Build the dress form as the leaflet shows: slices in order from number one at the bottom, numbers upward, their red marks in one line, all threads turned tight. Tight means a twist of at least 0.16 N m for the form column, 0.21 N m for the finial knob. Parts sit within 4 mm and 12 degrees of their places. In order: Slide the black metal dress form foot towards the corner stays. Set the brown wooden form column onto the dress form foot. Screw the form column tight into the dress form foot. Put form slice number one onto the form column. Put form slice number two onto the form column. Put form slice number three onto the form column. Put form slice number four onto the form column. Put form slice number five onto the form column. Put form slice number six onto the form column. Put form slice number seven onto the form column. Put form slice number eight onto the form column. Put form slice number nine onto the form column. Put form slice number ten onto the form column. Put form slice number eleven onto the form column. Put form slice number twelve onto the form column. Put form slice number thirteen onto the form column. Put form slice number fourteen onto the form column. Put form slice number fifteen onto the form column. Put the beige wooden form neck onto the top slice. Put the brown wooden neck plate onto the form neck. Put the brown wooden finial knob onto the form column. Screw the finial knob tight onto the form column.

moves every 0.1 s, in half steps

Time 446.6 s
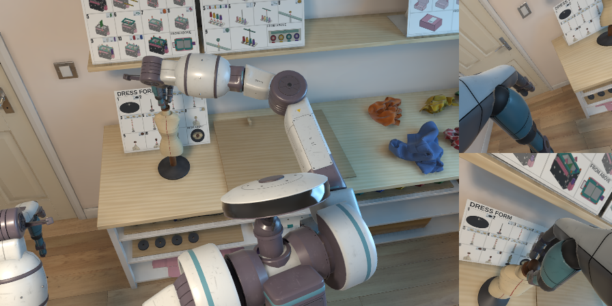C547 R439739542499600500518500598022t522537653i533581654m509578655e549691493 L355763409500600500538500407119t522514652i530370654m506370654e384791311

R498500499500520500500t501514496i499493499m500492497
R498500499500528500500t502520494i499490498m499489496
R498500499500534500500t502520494m499490496
R498500499501536498500t504522492i499490497m499489495
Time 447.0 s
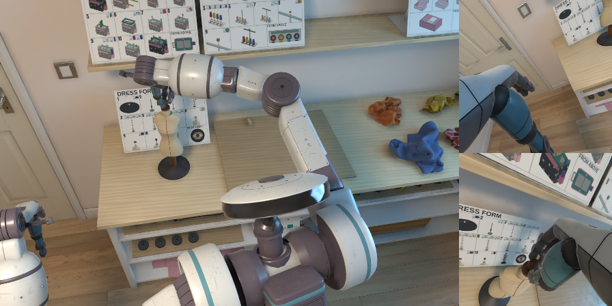C547 R439739542499600500535500594017t520540652i534579654m509575654e543691491 L355763409500600500538500407119t522514652i530370654m506370654e384791311

R498500499501536498500t505524491i498489496m499488494e456502481
R500500500500534500500t506525491i497488496m500488495
R500500500500534500500t507525491m500488495
R500500500498534499500t508525491
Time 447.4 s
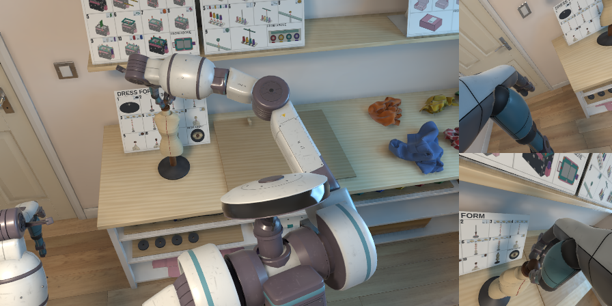C547 R439739541499600500559500581015t518541652i534578654m509574653e535692488 L355763409500600500538500407119t522514652i530370654m506370654e384791311

R498500499499532497500
R498500499501526498500e466502482
Rt510525491m500492497
R498500499500506500500
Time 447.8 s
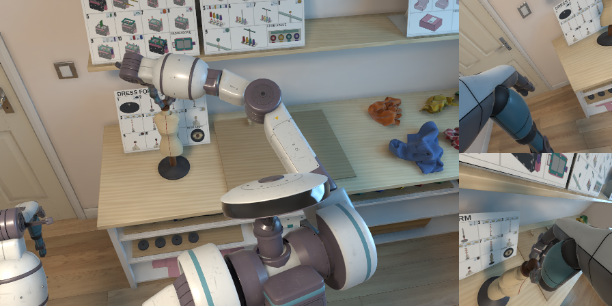C547 R439739541500600500570500571014t517542652i534579654m509572653e529693485 L355763409500600500538500407119t522514652i530370654m506370654e384791311

hold
R497500501
Rt508519494i498490497m499494498
Rt503507498i499496499m500498499
Rt500499500i500501500m500501500
